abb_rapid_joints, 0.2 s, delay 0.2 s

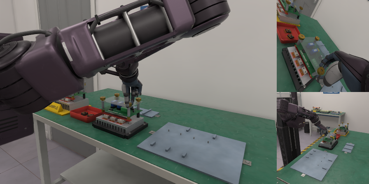R joints 125 45 -126 131 65 -50 73, 442 -88 124, -1 -1 -100, 92 40 -1, 24, tips 12 21 104, 20 57 105, 5 58 106, -8 35 51, -18 34 47. Torso joints 565. Base. Camera -59 -476 324, 80 55 -24, 57 -82 2
MoveAbsJ [125.3,44.7,-126.3,131.1,65.0,-50.1,72.8], vmax, fine, tool0;
g_MoveTo 23.8;
Set_thumb [11.9,21.1,103.9];
Set_index [19.6,57.4,105.0];
Set_middle [4.6,57.7,105.6];
Set_ring [-8.1,34.7,50.6];
Set_little [-18.2,33.6,46.6];
Set_torso [565.1];
Set_base [0.0,0.0,0.0];

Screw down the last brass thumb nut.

MoveAbsJ [118.4,51.1,-120.2,119.0,102.1,-39.0,-0.4], vmax, fine, tool0;
g_MoveTo 25.4;
Set_thumb [12.9,20.1,104.9];
Set_index [19.6,57.5,105.0];
Set_middle [5.5,58.6,105.6];
Set_ring [-8.1,34.7,53.7];
Set_little [-18.6,33.8,48.2];
Set_torso [563.5];
Set_base [-0.1,0.1,0.0];
